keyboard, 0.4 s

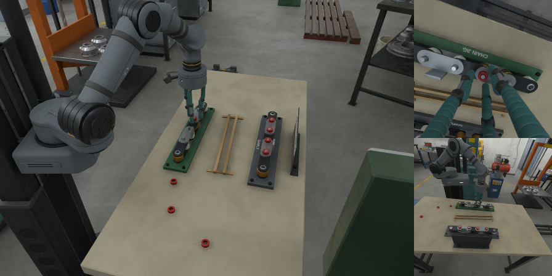R -54 655 965, 0 100 0, -71 0 71, 36. Base. Camera 1581, 0 62 78, 100 1 0

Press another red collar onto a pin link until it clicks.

> d2 r25 s22
